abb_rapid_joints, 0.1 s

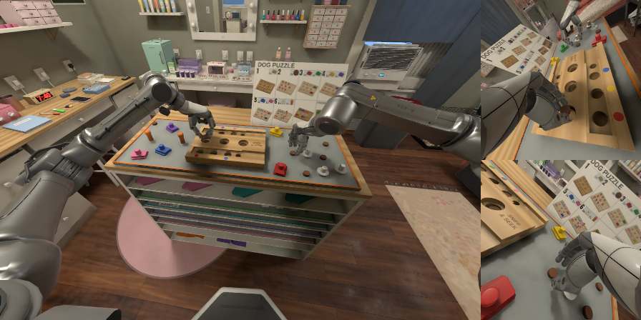R joints 68 65 -58 107 -120 69 -127, 638 -193 908, 4 1 -100, 99 13 4, 34, tips 14 26 134, 26 76 135, 7 76 135, -11 44 71. L joints 55 50 -33 103 86 -76 -13, 674 175 936, 1 -4 -100, -40 92 -4, 13, tips 16 -35 134, 26 -66 136, 7 -64 135, -11 -46 61. Torso joints 621. Camera 138 4 1323, 71 3 -70, 5 -100 0
T_ROB_R: MoveAbsJ [68.2,64.7,-58.0,107.1,-120.2,68.9,-127.3], vmax, fine, tool0;
T_ROB_R: g_MoveTo 34.1;
T_ROB_R: Set_thumb [14.5,25.6,134.3];
T_ROB_R: Set_index [25.8,76.0,135.2];
T_ROB_R: Set_middle [6.8,75.9,135.1];
T_ROB_R: Set_ring [-10.7,43.7,71.1];
T_ROB_L: MoveAbsJ [55.1,50.4,-32.7,102.5,85.9,-76.4,-13.5], vmax, fine, tool0;
T_ROB_L: g_MoveTo 13.4;
T_ROB_L: Set_thumb [16.0,-35.2,134.0];
T_ROB_L: Set_index [26.3,-66.1,135.7];
T_ROB_L: Set_middle [6.8,-63.6,134.8];
T_ROB_L: Set_ring [-11.2,-46.3,60.6];
Set_torso [620.7];

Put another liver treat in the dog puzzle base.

T_ROB_R: MoveAbsJ [68.3,64.5,-58.1,107.1,-120.3,69.1,-127.1], vmax, fine, tool0;
T_ROB_R: g_MoveTo 34.5;
T_ROB_R: Set_thumb [14.3,24.7,133.6];
T_ROB_R: Set_middle [6.8,76.2,135.3];
T_ROB_R: Set_ring [-10.7,43.2,70.5];
T_ROB_L: MoveAbsJ [55.3,50.3,-32.7,102.0,86.0,-76.4,-13.8], vmax, fine, tool0;
T_ROB_L: g_MoveTo 0.0;
T_ROB_L: Set_thumb [16.0,-49.1,130.0];
T_ROB_L: Set_index [24.5,-56.5,132.8];
T_ROB_L: Set_middle [6.8,-61.6,134.1];
T_ROB_L: Set_ring [-11.2,-45.8,60.5];
